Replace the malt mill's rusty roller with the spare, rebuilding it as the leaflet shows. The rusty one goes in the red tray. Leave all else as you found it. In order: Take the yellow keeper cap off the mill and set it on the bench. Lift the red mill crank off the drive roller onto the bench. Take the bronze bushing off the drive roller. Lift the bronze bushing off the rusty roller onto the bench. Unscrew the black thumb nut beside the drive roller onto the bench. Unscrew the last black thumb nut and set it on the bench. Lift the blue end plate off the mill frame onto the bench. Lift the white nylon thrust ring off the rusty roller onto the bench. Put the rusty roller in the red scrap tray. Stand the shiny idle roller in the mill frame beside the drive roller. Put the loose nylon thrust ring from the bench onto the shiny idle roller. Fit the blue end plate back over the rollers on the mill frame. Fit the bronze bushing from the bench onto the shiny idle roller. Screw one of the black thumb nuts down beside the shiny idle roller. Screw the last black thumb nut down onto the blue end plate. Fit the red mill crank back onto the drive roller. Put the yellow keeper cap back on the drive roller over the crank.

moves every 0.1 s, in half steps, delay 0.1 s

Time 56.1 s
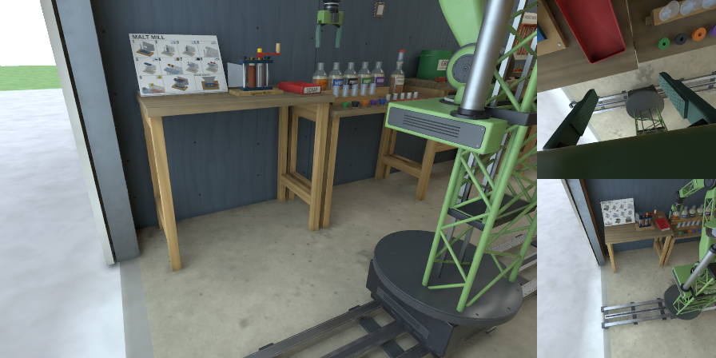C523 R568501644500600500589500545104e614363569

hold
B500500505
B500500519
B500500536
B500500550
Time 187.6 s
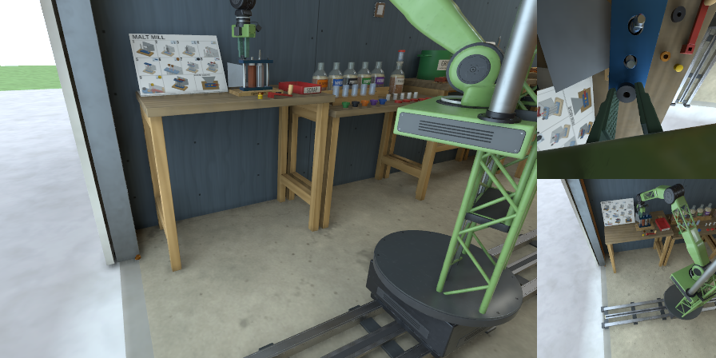C523 R469516639500600500580500439027e551400575

R500496500500420500500
R500496500501420501500
R500496500500418500500
R500496500500418500500
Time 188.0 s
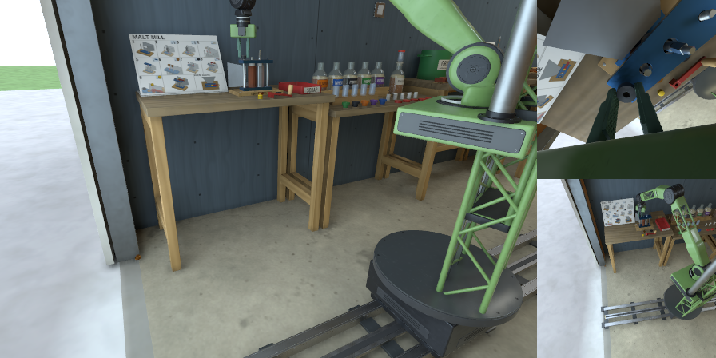C523 R469516639500600500600500497027e550400575

R500496500501420501500
R501496499500420500500
R501496499500420500500
R501496499500420500500
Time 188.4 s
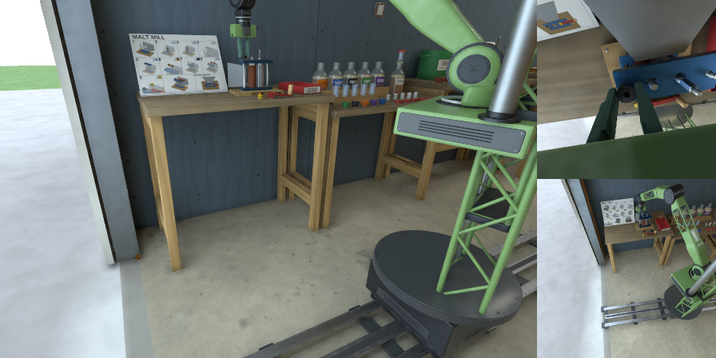C523 R469516639500600500583500556027e550401575

R501496499500420500500
R501496499500420500500
R501496499500418500500
R501496499500418500500
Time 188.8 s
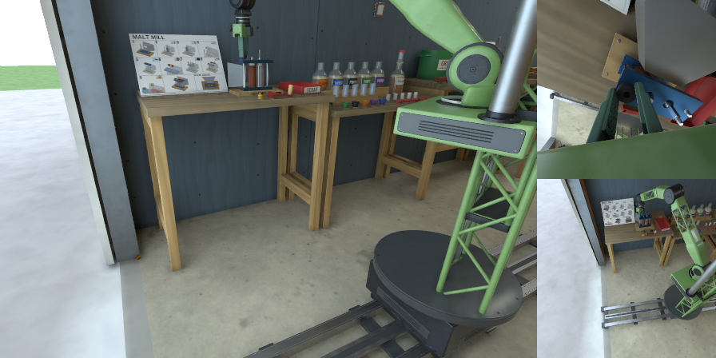C523 R469516639500600500535500594027e550400575

R501496499500420500500
R501496499500420500500
R501496499500420500500
R501496499499420499500
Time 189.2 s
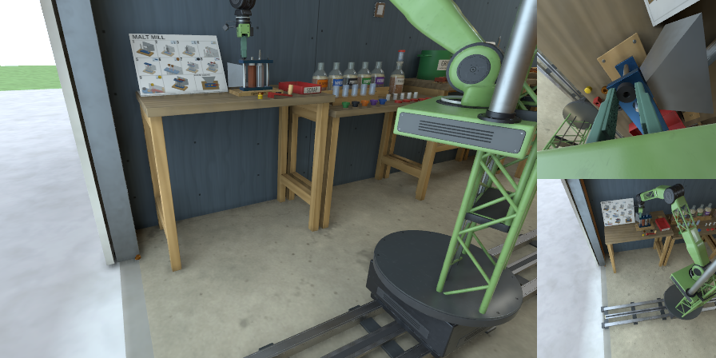C523 R469516639500600500474500596027e550400575

R503496500499420499500
R501496501500420500500
R500496500500418500500
R500496500500418500500
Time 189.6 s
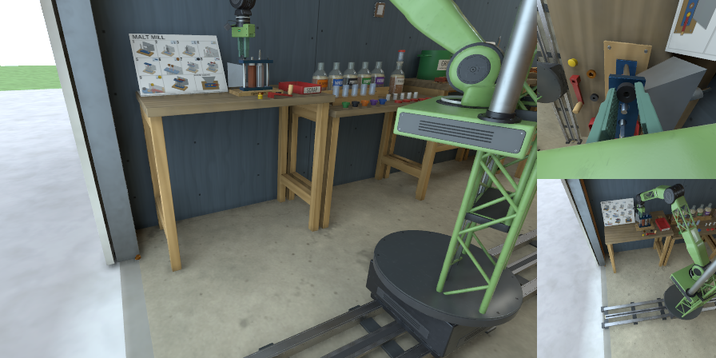C523 R469516638500600500423500563027e550400575

R500496500500420500500
R500500500500422500500
R500502500500448500500
R501500499500480500500
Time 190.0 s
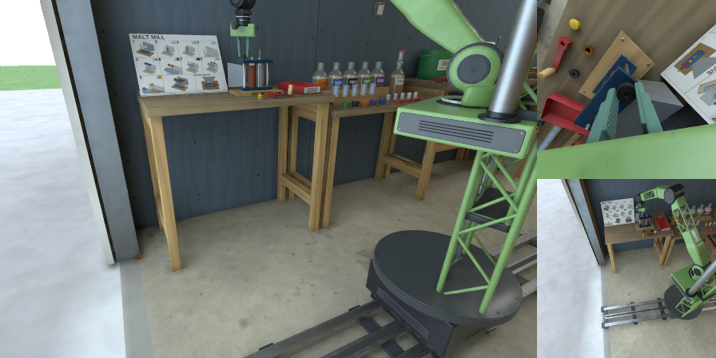C523 R469516639500600500400500510027e551400575

hold
R500500500
hold
R500488500500504500500
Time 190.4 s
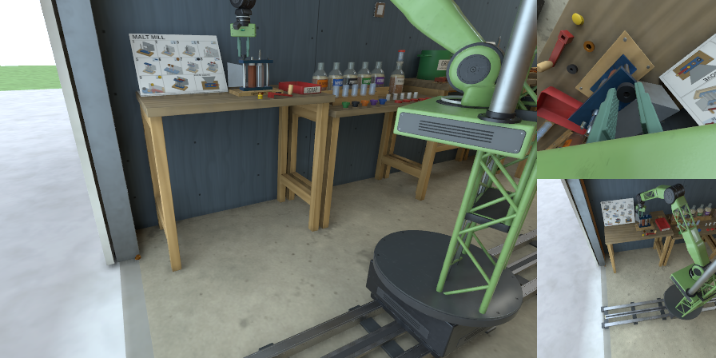C523 R469516638500600500400500505027e551400575

R500470500500508500500
R501462499500518500500
R501466499500530500500
R503476489499536499500
